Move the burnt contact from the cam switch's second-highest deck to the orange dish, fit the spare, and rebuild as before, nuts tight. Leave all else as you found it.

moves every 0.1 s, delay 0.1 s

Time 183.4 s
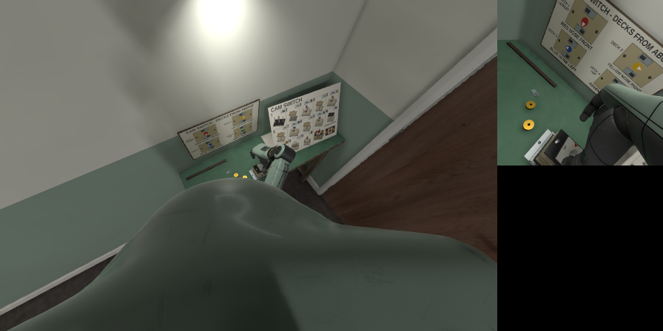C563 R518709361499600500441499581048t520510649i519601650m508553589r487548580e505660261

R506505500500506499500r500501500
hold
R500500500500500499500
hold
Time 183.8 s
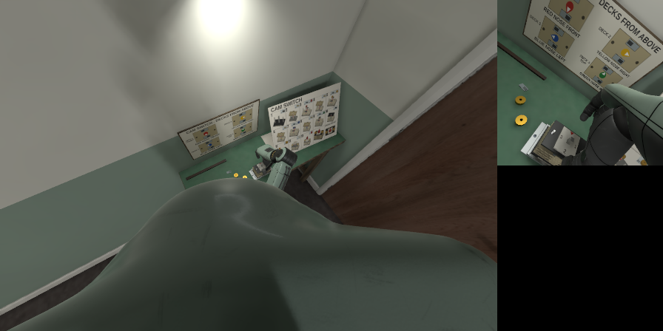C563 R521710361499600500451499587048t520510649i519602650m508553589r487549580e505660259

R500501500
R501508500
R501515500
R500519500
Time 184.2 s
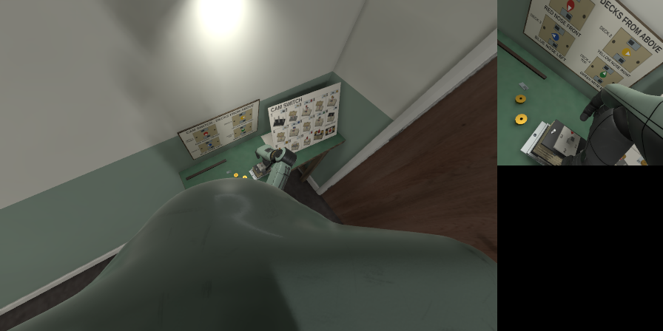C563 R521712361500600500451500587048t520510649i519602650m508553589r487549580e505660259

R500520500
R500516500
R500511500
R500506500
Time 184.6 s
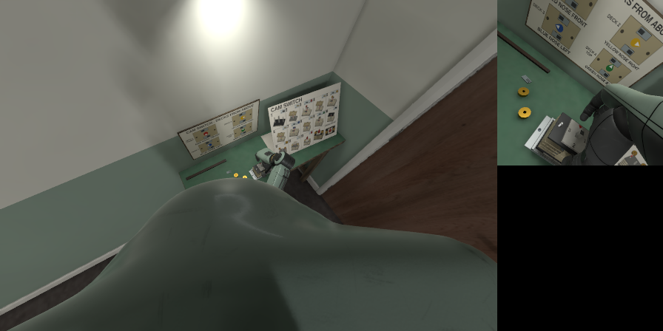C563 R522720361500600500451500587048t520510649i519602650m508553589r487549580e505660259

hold
hold
hold
Rt499504500i500496500
Rt499506500i500495500
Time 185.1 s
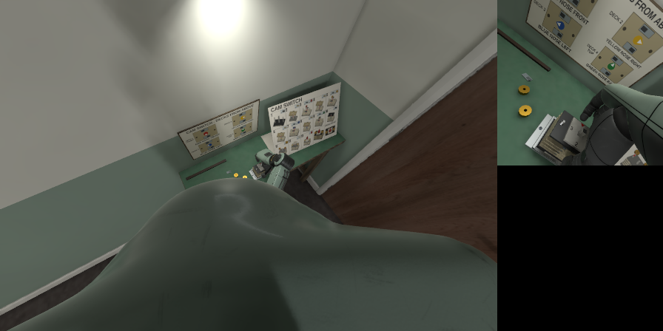C563 R522722361500600500451500587048t520511649i519602650m508553589r487549580e505660259

Rt500505500i501495500
Rt500505500i500495500
Rt500504500i500495500
Rt500504500i500495500
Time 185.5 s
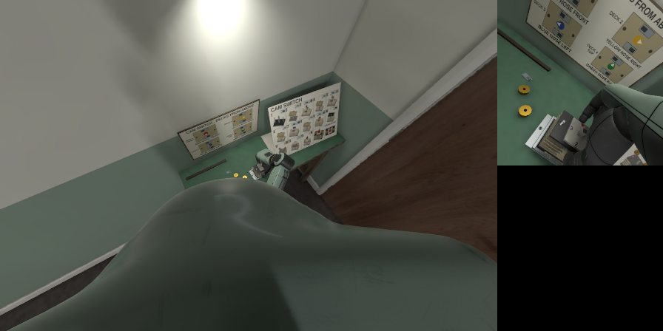C563 R522722361500600500451500587038t519517649i519595650m508553589r487549580e505660259

Rt501500500i500499500
Rt501505500i501495500m500500499r500500499
Rt500510499i501490499m500500496r500500496
Rt500513499i501487499
Rm500500496r500500496
R500497500t501514498i502486498m500500496r500500497
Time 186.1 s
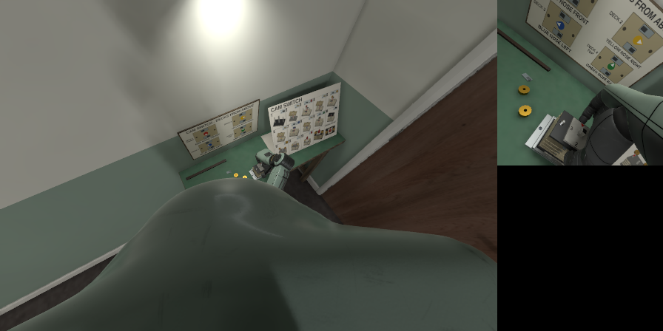C563 R522722361500600500451500587035t519519649i519592650m508553585r487549576e505660259

R500494500m500500496r500500497
R500489500m500500496r500500497
R500486500m500500496r500501497
R500486500
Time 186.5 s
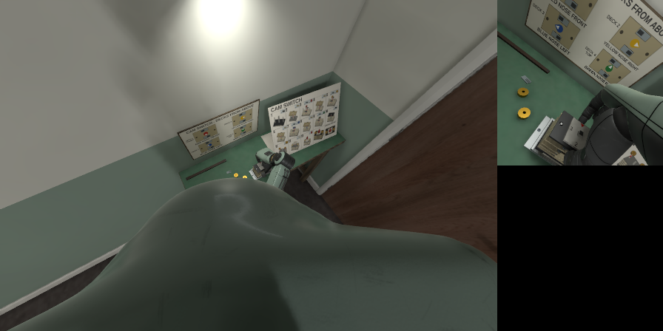C563 R522718361500600500451500587035t519519649i520592650m508553580r487549572e505660259

R500489500i501487498m500500497r500501497
R500493500500497500500
R500498500500493500500m500501498r500501497
R500500500500488500500
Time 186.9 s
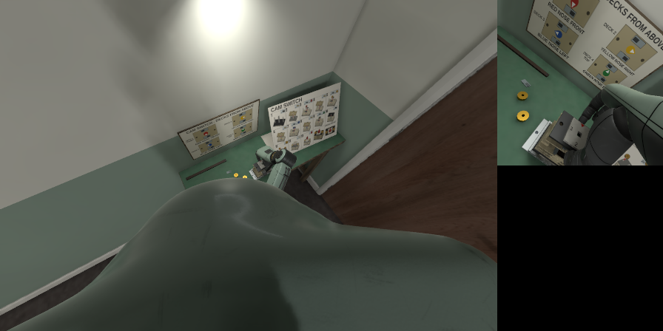C563 R522714361500600500448500585035t519519649i519592650m508553577r487550569e505660260

R500500500499484500500
R500499501499482500500
R500500500500481500500
R500500500500481501500
